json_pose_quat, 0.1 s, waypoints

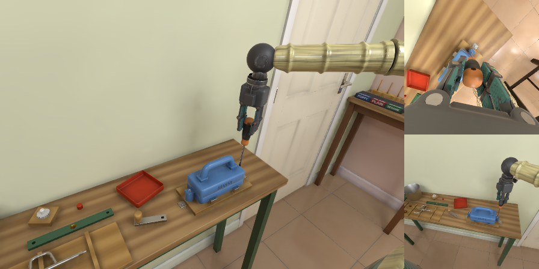R 647 -385 1109, -1 1 -100, -94 -35 1, 33. Base. Camera 191 196 1514, 65 -54 -53, -60 -80 7
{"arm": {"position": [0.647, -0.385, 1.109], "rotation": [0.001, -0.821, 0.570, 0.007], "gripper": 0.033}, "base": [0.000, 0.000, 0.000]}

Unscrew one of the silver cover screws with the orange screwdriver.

{"arm": {"position": [0.647, -0.385, 1.103], "rotation": [0.001, -0.822, 0.569, 0.007], "gripper": 0.000}, "base": [0.000, 0.000, -0.001]}
